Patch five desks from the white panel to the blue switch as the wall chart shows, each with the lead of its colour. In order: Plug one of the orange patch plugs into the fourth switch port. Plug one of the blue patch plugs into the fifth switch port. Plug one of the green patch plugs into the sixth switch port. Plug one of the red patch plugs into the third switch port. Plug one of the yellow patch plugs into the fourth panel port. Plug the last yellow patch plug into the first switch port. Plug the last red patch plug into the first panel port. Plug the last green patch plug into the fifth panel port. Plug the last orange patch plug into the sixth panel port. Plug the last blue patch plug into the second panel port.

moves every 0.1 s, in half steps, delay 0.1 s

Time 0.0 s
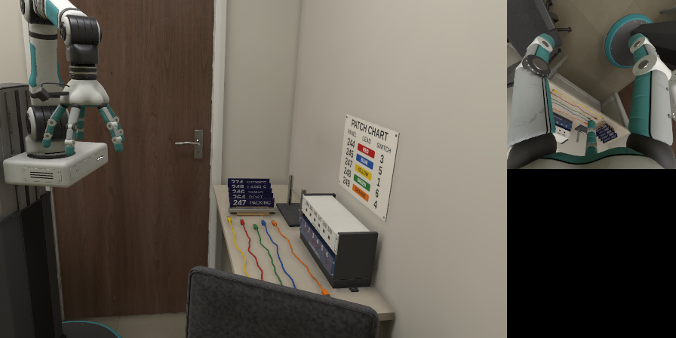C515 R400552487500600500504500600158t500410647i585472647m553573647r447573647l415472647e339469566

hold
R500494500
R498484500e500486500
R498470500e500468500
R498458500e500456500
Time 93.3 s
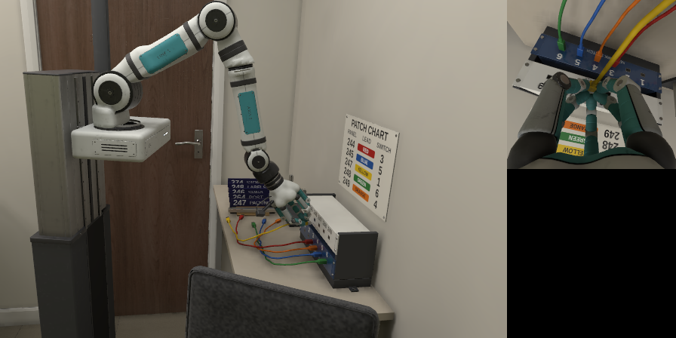C515 R545620546564577506534465587009t500483644i518502643m507508640r494508641l491495640e471475544

R508500499
hold
hold
R498498500
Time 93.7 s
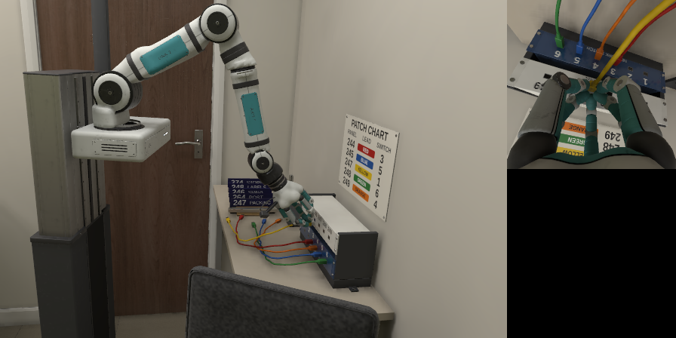C515 R547621547564576506534464587009t500483644i518502643m507508640r494508641l491495640e472477544

hold
hold
R502502500500500504500
R508504501499502508500
R510504503499504508500
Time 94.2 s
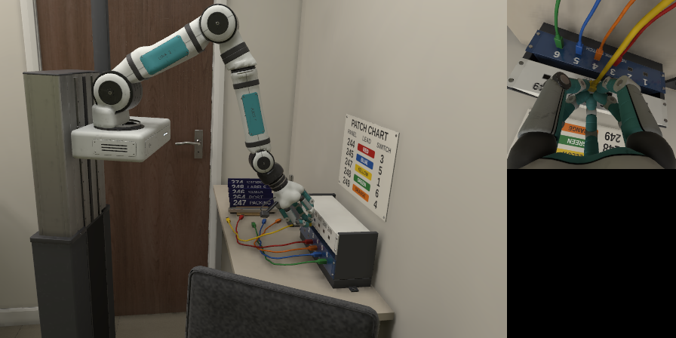C515 R548621547563578506535465587009t500483644i518502643m507508640r494508641l491495640e473477544

R506504503499504506500
R506502501500502504500
R506500499
R506498499
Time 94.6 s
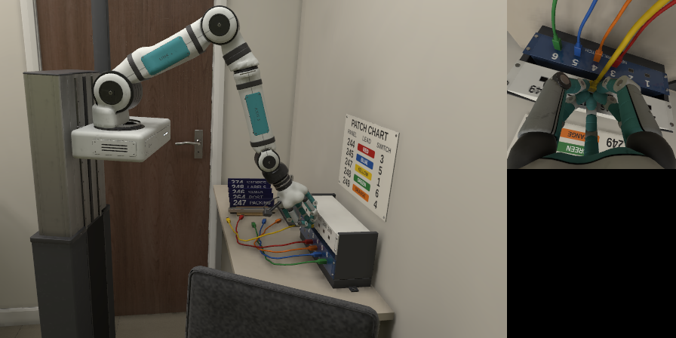C515 R549622548560580504538467587009t500483644i518502643m507508640r494508641l491495640e473478545

R504496498
R502496500
R502498500
hold
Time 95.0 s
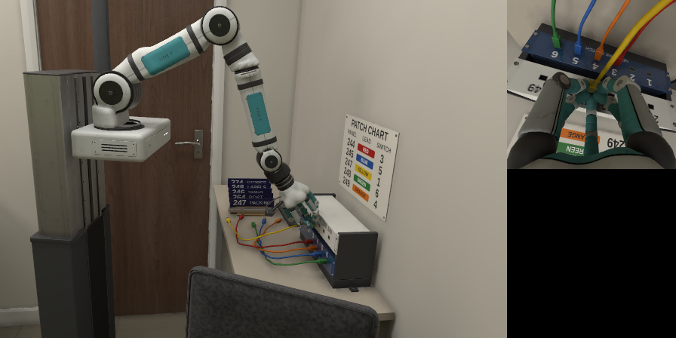C515 R551622548560580505538467587009t500483644i518502643m507508640r494508641l491495640e473478545

hold
hold
R502498498
R506498499
hold
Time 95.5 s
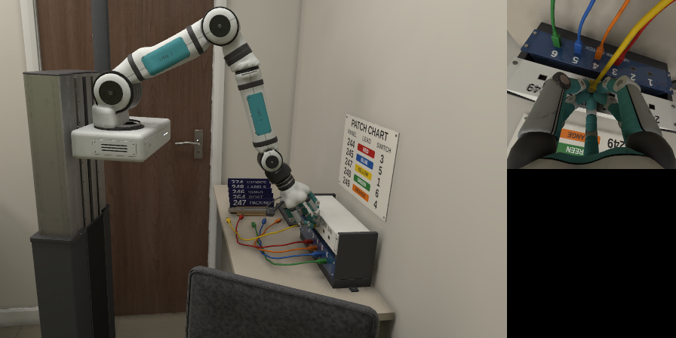C515 R551622548560580504538467587009t500483644i518502643m507508640r494507641l491495640e474478546

hold
R502498498498498496500t500509495i484498492m495494496r505494495l507504496
R504498498499494492500t500518489i474501483m489485487r511485486l517508487
R504500498499492488500t500522485i469503477m485481481r514481481l521509482
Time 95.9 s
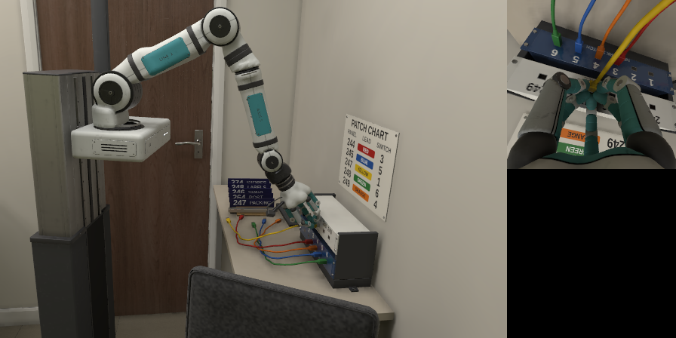C515 R552622548561579505536467587008t500483644i518502643m507508640r495507640l492495640e474478546

R506500499502494484500t500523484i468503476m485480480r514481480l522510481
R508500497502494482500r513482482
R508500497502494482500l520512482
R510498499504496484500m485479480r512484484
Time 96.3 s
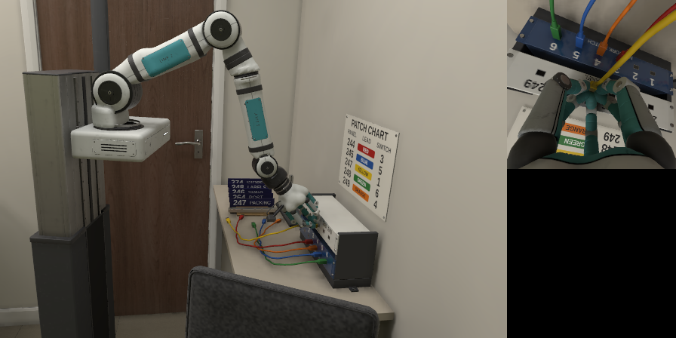C515 R553622548568573508528463589004t500484643i516503642m506508640r497503638l494494639e475481544

R514498499503498490500
R516498500501500494500
R518498500
R520496500
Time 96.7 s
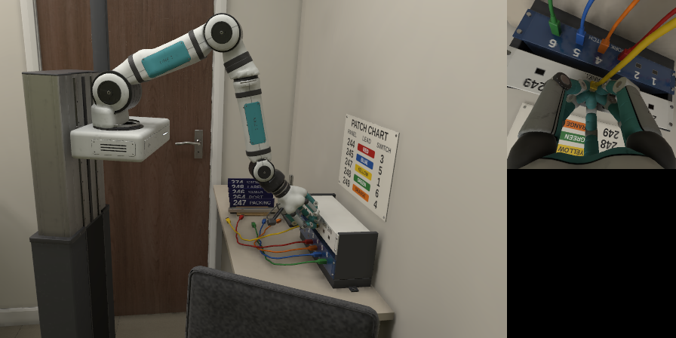C515 R553622548572569510525461589004t500484643i516504642m506508641r498503638l494493639e476483543

R520496500
R514498499
hold
hold
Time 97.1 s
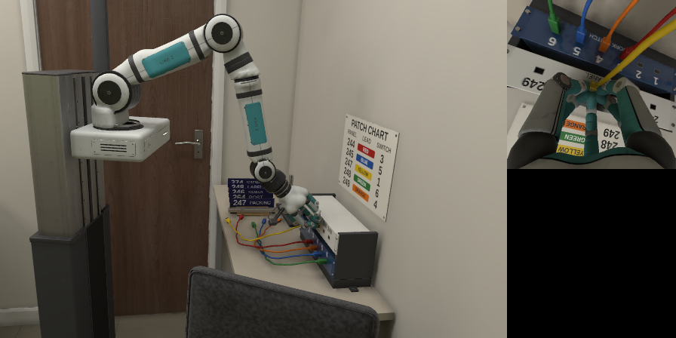C515 R554622548572569510525461589003t500484643i515504642m506509641r498502638l494493639e476483543

R512498499t500512493i484501490m492488491r506492493l511507492
R508498499t500501500i499500500m500499500r500499500l501500500
R506498499t500499500i501500500m501500500r500501500l499500500
Rm501500500r500501500
R502498498t500500499i499499499m500500499r498502500l499501499
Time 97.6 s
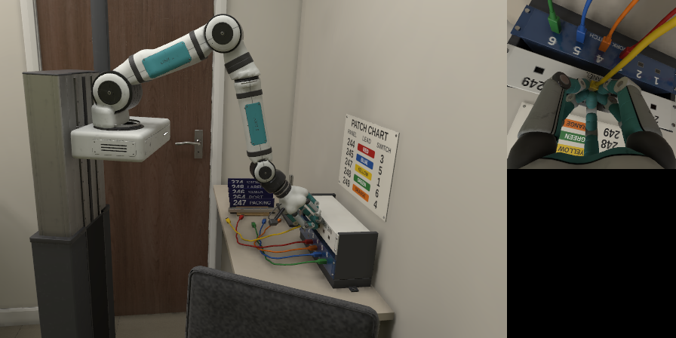C515 R554622548573568510525461589006t500481645i519504643m507511642r499502637l493492640e476483543

R500498498t500500499i499499499
R498496498t500496499i502497499m502503499r494507503l495500500
R496494498t500491501i509493502m507509502r484520508l487499504
R492490497t500491502i512492503m509510504r479527511l484498506
R488486497t500493502i513490504m508510504r477530510l485499505
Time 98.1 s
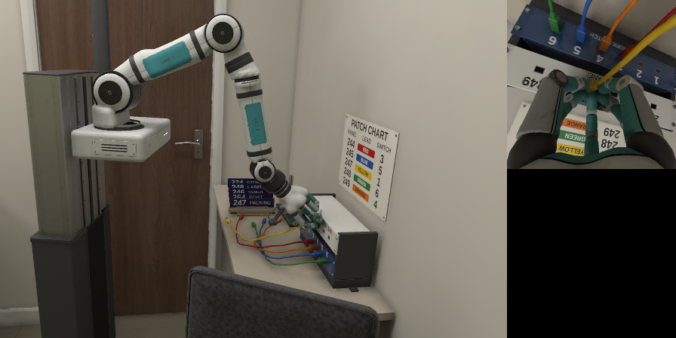C515 R554622548573568510525461589014t500477644i521502643m509514642r497505637l488492640e476483543

R488480495t500496502i508488503r479528509l490499504
R484474496i501493502m503504502r481525507l494500502
R464466496502496500500i498497500r483521506
R438466498502488502500t500499500i496500499r497503502
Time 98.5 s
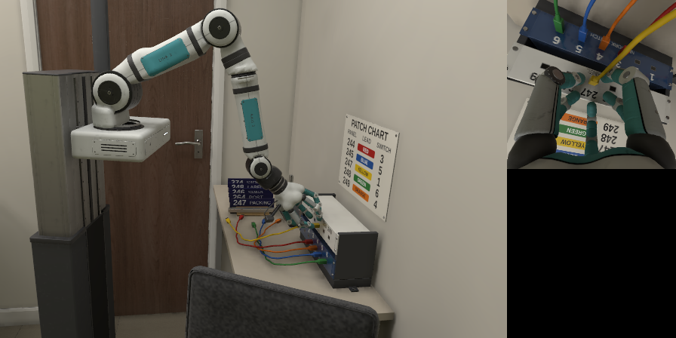C515 R551618547573568510524461589049t500470646i533490647m517523646r477531647l473490646e474479543

R423474508501478506500r508489499l499500500
R421490526503470508500r511485498l499500500
R432504541503466508500r509489498
R439510550503464508500r505494499
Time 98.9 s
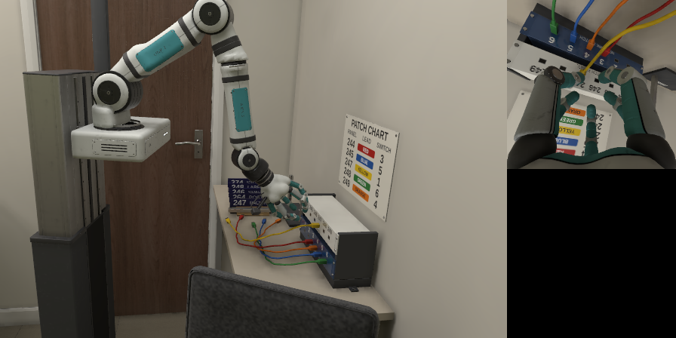C515 R536614550568570521513460591050t500469647i530490646m518524647r477531648l472491646e468471540

R444514555503462510500
R446514557503462510500
R448516559501464510500
R450516561501464510500
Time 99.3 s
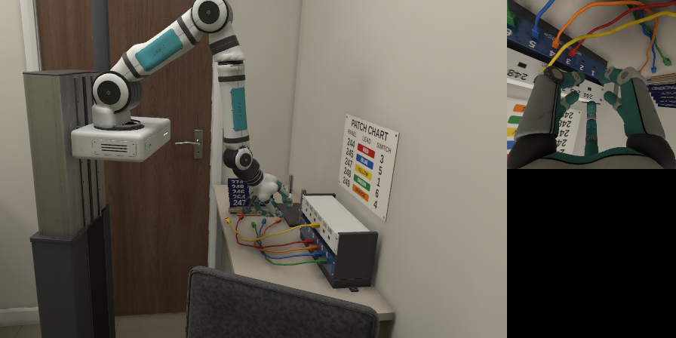C515 R524617562555574539492459591045t500469647i530490646m518524647r482525647l471490646e468471540

R452514562499464510500
R452514562499464510500
R450516561499464510500
R450516561497464508500
